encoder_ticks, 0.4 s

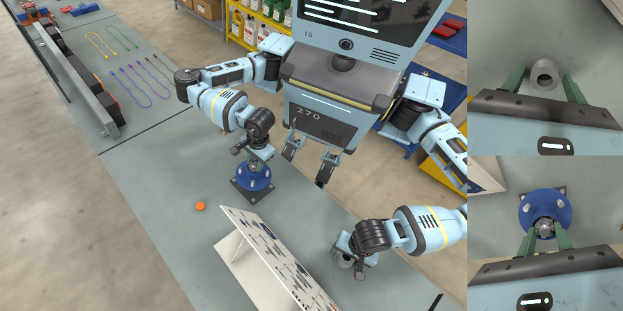R joints 116 37 -85 123 95 -94 100, 390 -126 144, 0 0 -100, -24 -97 0, 37. L joints 114 51 -105 105 -93 76 -127, 480 271 20, -1 1 -100, -2 -100 -1, 73. Torso joints 437. Base. Camera 870 84 882, -51 -32 -80, -53 85 0
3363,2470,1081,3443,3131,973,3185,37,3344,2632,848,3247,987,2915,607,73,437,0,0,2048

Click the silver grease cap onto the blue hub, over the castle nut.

3364,2471,1082,3443,3127,975,3207,52,3344,2632,849,3247,987,2915,608,23,437,0,0,2048
